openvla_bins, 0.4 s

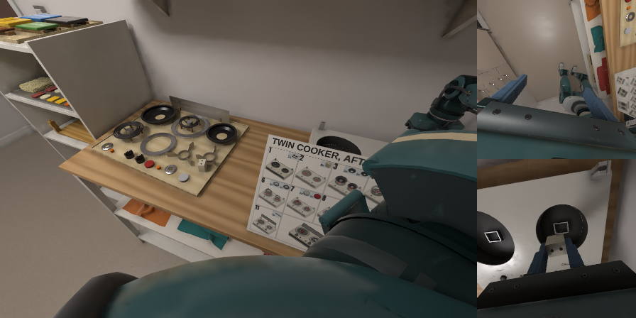R 577 -32 618, -1 70 72, 96 22 -19, 33. L -413 49 50, 0 70 72, 83 -40 39, 110. Base. Head -34 46. Camera 564, 0 -70 -71

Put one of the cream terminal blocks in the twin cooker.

138 145 143 129 140 139 54 128 128 128 128 128 128 255 128 128 128 128 128
